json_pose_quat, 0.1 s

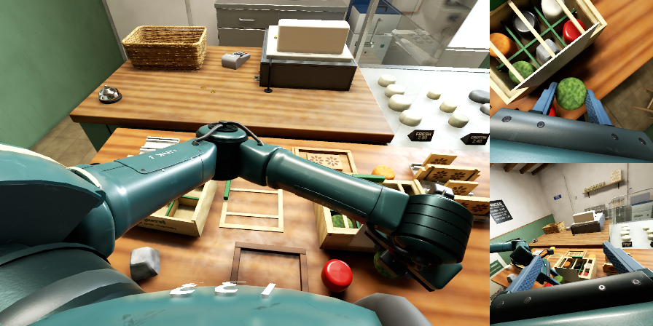R 379 -344 1208, 63 78 -7, 77 -63 -5, 110. L 390 -111 966, 35 -17 -92, -44 -90 0, 51. Base. Head 30 46. Camera 99 40 1399, 60 35 -72, 50 -87 0
{"right": {"position": [0.379, -0.344, 1.208], "rotation": [0.308, -0.667, -0.299, -0.609], "gripper": 0.110}, "left": {"position": [0.390, -0.111, 0.966], "rotation": [0.046, 0.955, -0.220, 0.191], "gripper": 0.051}, "base": [0.000, 0.000, 0.000], "head": [0.522, 0.801]}

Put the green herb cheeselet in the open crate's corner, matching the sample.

{"left": {"position": [0.391, -0.095, 1.018], "rotation": [0.045, 0.956, -0.220, 0.191], "gripper": 0.049}}
